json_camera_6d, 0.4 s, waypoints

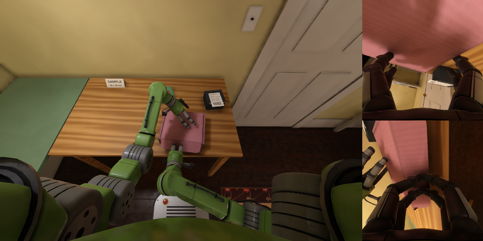R -21 152 722, 6 -28 96, -15 95 28, 0, tips 18 -6 146, 18 6 145, -18 7 146, -18 -6 146. L 40 -25 797, 58 45 68, -23 -72 66, 120, tips 19 68 146, 18 -68 146, -18 -68 147, -18 68 146. Base. Head 0 57. Camera 741, 0 -54 -84
{"right": {"position": [-0.021, 0.152, 0.722], "rotation": [0.987, 0.163, -0.017, -0.151, 0.947, 0.284], "gripper": 0.000, "thumb": [0.018, -0.006, 0.146], "index": [0.018, 0.006, 0.145], "middle": [-0.018, 0.007, 0.146], "ring": [-0.018, -0.006, 0.146]}, "left": {"position": [0.040, -0.025, 0.797], "rotation": [-0.783, 0.539, 0.311, -0.230, -0.715, 0.660], "gripper": 0.120, "thumb": [0.019, 0.068, 0.146], "index": [0.018, -0.068, 0.146], "middle": [-0.018, -0.068, 0.147], "ring": [-0.018, 0.068, 0.146]}, "base": [0.000, 0.000, 0.000], "head": [0.000, 0.998]}

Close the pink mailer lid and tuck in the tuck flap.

{"right": {"position": [-0.020, 0.149, 0.735], "rotation": [0.987, 0.161, -0.013, -0.146, 0.922, 0.360], "gripper": 0.000, "thumb": [0.019, 0.023, 0.128], "index": [0.018, -0.028, 0.120], "middle": [-0.018, -0.031, 0.118], "ring": [-0.018, 0.032, 0.118]}, "left": {"position": [0.040, -0.026, 0.797], "rotation": [-0.781, 0.548, 0.299, -0.238, -0.704, 0.670], "gripper": 0.119, "thumb": [0.018, 0.068, 0.147], "index": [0.018, -0.067, 0.147], "middle": [-0.018, -0.068, 0.147], "ring": [-0.018, 0.068, 0.146]}, "base": [0.000, 0.000, 0.000], "head": [0.002, 0.998]}
